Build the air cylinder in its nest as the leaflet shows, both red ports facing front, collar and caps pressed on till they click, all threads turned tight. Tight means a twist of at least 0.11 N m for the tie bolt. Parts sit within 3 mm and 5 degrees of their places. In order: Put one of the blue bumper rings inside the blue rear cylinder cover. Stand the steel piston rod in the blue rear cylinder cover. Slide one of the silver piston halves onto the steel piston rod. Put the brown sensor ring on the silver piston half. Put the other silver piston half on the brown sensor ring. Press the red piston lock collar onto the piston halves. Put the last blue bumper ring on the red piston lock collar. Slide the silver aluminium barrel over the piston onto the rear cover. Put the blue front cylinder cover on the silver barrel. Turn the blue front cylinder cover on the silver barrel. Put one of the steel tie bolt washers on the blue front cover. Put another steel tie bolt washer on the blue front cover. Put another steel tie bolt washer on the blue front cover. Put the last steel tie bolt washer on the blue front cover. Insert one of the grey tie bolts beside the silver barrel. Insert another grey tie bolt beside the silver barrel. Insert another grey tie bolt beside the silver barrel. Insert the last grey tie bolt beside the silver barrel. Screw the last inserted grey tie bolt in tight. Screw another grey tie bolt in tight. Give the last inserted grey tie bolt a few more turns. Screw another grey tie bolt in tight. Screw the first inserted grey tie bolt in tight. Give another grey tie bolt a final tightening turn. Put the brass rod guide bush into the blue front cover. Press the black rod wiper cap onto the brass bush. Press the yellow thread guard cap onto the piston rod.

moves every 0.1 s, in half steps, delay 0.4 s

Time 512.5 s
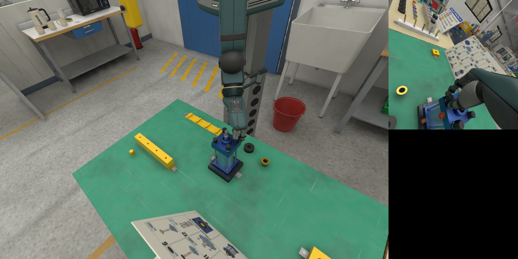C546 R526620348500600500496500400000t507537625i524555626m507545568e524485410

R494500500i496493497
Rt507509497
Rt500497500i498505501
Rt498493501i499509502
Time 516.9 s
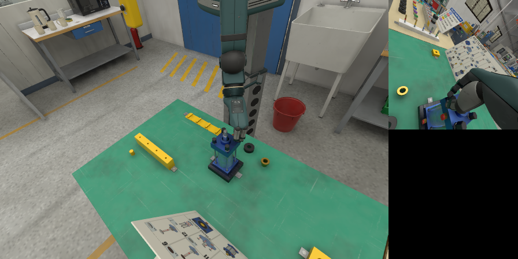C546 R527620348500600500496500400000t514535625i518556625m507545569e525485410

R496500500t495494500i501506500
Rt492498500i506501500
R502500500t488503500i510497500
Rt488506500i511495500
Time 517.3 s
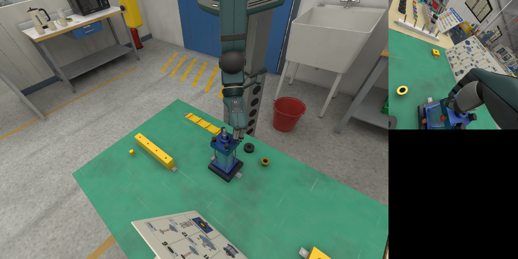C546 R526620348500600500496500400001t518535624i516558626m507545569e524485410

Rt493507500i507494500
Rt500508499i500492499
Rt507510499i496490498
Rt508509499i495490498
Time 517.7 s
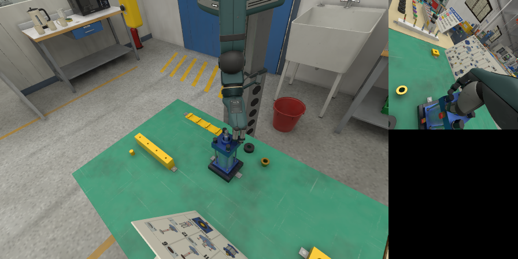C546 R526620348500600500496500400007t508531625i523562626m507545569e524485410

Rt508505500i496494499
Rt508505499i496495498
Rt509505499
R498500500t509506498i496495497
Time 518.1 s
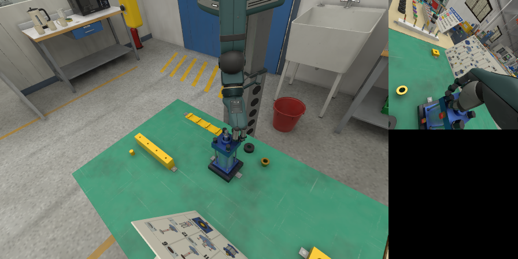C546 R526620348500600500496500400000t505538624i526554626m507545569e524485410

Rt507507497i496495497
R494500500t507507497i496494497
Rt507507497i496494497
Ri498494498
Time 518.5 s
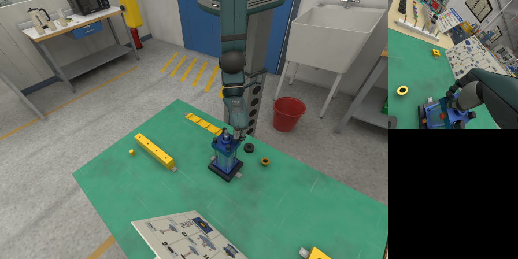C546 R527620348500600500496500400000t509536625i523555626m507545569e525485410

Rt503507498i499495499
Rt498494501i498507502
Rt498491501i498511502
Rt497491501
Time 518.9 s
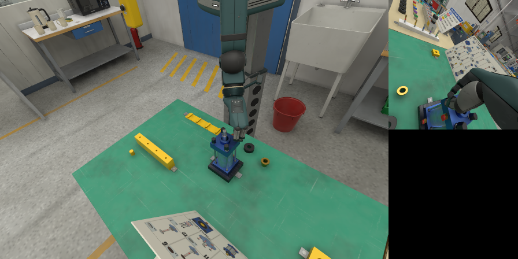C546 R527620348500600500496500400000t517538624i517554624m507545569e525485410

Rt493496500i504505500
R500500500t489501500i509499500
Rt487505500i512495500
Rt490506500i508494500
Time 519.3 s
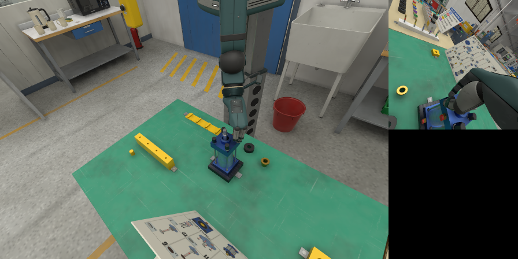C546 R526620348500600500496500400003t518534624i516559626m507545569e524485410

Rt497507500i502493499
Rt504509499i497491498
Rt508510499i495490498
Rt509506499i496493498
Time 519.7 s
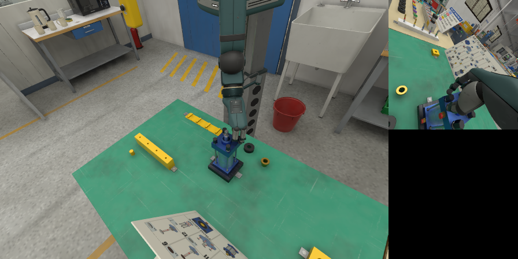C546 R526620348500600500496500400005t505533625i526561626m507545569e524486410

hold
Ri497494497
Rt509505499i496494497
Rt510505498i495494497
